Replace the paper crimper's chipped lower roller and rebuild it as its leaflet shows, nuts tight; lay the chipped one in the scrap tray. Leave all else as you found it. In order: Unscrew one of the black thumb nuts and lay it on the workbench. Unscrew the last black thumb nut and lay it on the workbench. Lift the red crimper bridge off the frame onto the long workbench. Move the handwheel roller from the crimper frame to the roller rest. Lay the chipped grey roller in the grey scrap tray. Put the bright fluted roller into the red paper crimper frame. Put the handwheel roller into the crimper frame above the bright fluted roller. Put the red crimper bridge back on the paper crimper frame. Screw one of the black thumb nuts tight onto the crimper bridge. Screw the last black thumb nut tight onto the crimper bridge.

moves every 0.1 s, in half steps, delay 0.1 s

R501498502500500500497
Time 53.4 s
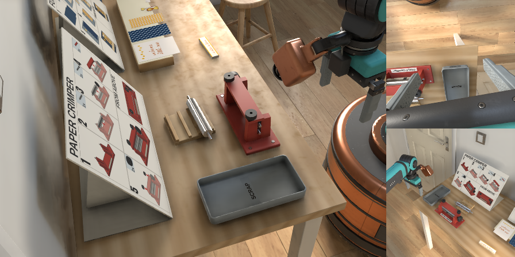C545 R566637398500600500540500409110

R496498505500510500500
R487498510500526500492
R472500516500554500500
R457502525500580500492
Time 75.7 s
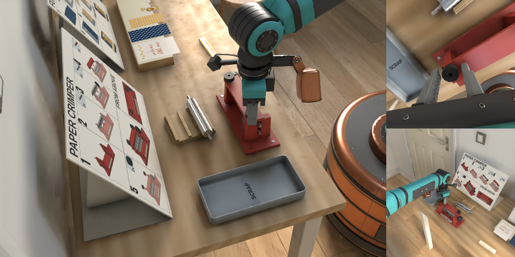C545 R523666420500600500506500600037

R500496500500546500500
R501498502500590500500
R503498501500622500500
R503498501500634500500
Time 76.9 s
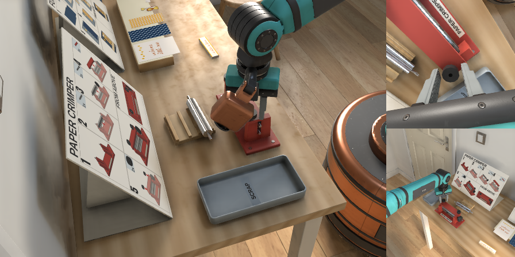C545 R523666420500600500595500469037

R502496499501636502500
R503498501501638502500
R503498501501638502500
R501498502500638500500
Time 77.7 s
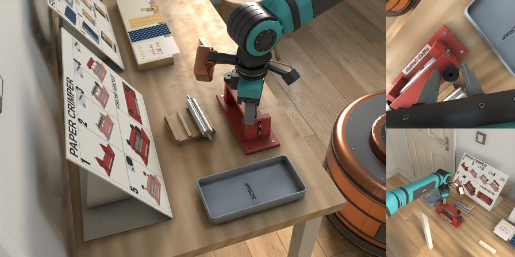C545 R523666420501600500465500406037

R503498501500638500500
R500498500500638500500
R500498500500638500500
R500496500500636500500
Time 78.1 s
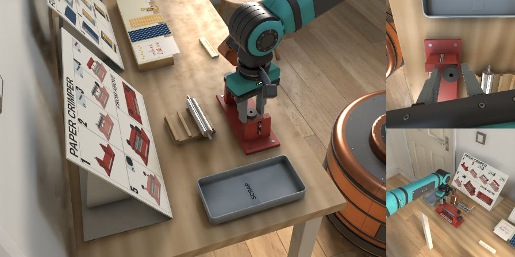C545 R523666420500600500408500461037

R503496501500636500500
R503498501499636498500
R503498501499610498500
R501498502500566500500
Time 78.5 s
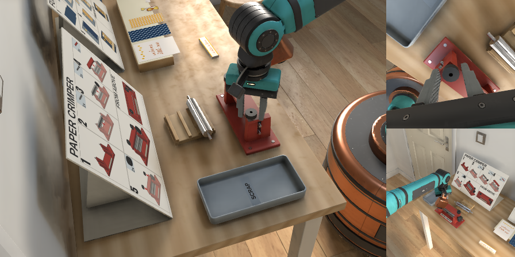C545 R523666420499600500408499540037

R501498502500526500500
hold
hold
hold
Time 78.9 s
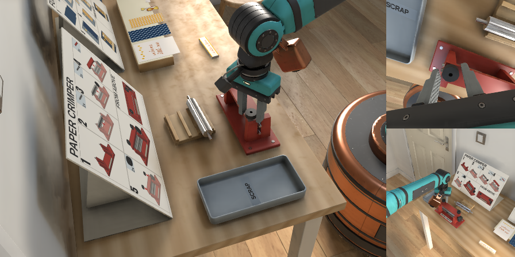C545 R523666420500600500424500565037

R502496499500500500479
hold
hold
hold
R503498501500488500500
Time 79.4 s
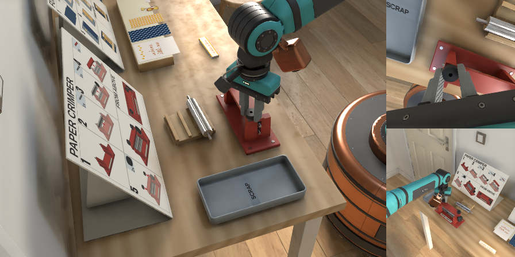C545 R523666420500600500424500565025

R503498501500450500500
R503498501500408500500
R503498501500376500500
R503498501500364500500
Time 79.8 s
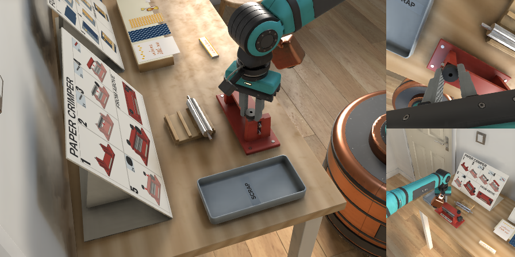C545 R523666420500600500411500546025

R503498501500362500500
R503498501500362500500
R503498501500362500500
R503498501500362500500
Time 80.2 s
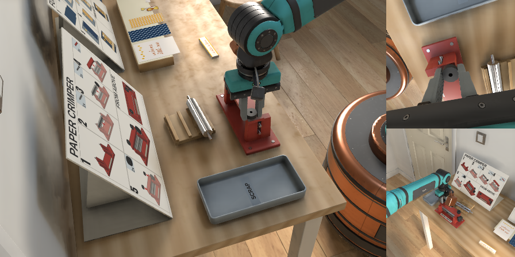C545 R523666420500600500405500468025

R503498501500362500500
R503498501500362500500
R503498501500362500500
R503498501500362500500
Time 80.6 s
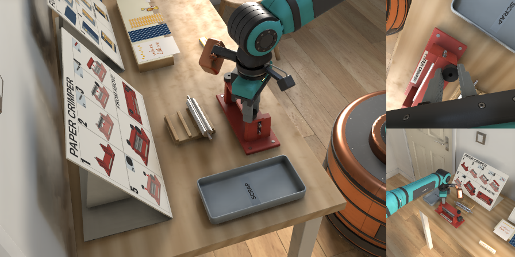C545 R523666420500600500457500409025

R503498501500362500500
R503498501500362500500
R503498501500362500500
R503498501500362500500
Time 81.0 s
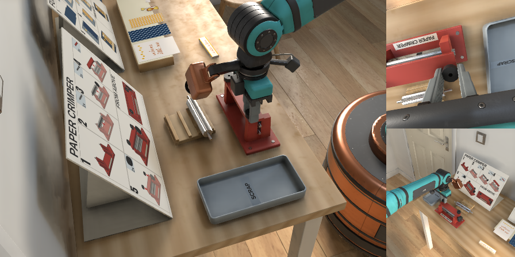C545 R523666420500600500536500407025

R503498501500362500500
R503498501500362500500
R503498501500362500500
R503498501500362500500
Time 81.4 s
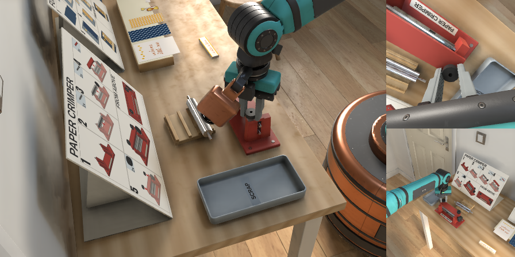C545 R523666420500600500593500462025

R503498501500364500500
R503498501500364500500
R503498501500364500500
R503498501500362500500
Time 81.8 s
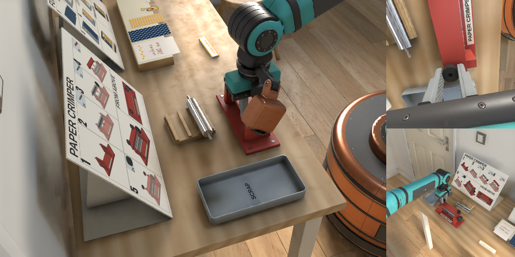C545 R523666420500600500591500541025

R501498502500362500500
R501498502500364500500
R501498502500394500500
R503498501500438500514
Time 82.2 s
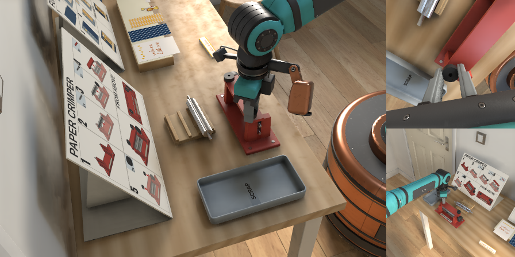C545 R523666420500600500533500594025

R503498501501478502512
hold
hold
hold
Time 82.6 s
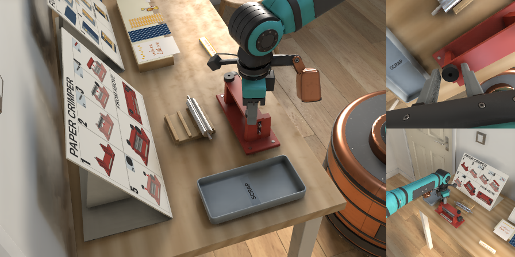C545 R523666420500600500507500600037

R500498500500532500500
R500498500500576500500
R501498502500614500500
R503496501500632500500
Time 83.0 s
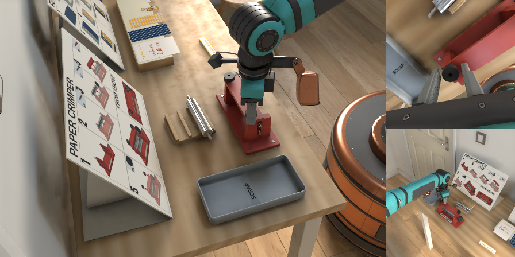C545 R523666420500600500523500597037

R503496501500636500500
R503496501498638501500
R501498502498638501500
R501498502498638501500
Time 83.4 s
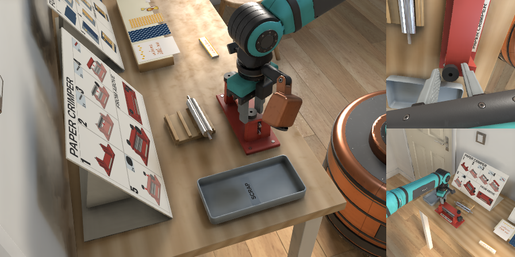C545 R523665420500600501585499553037

R503498501500638500500
R503498501500638500500
R503498501500638500500
R503498501499636503500
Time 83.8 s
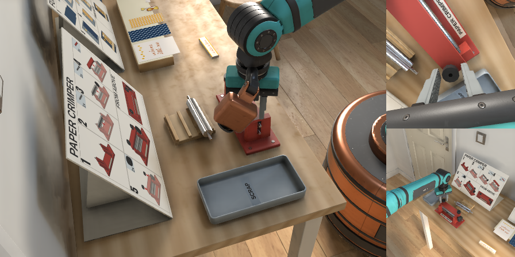C545 R523666420501600500597499475037

R503498501501636502500
R503498501501636502500
R500496500500638500500
R500498500500638500500
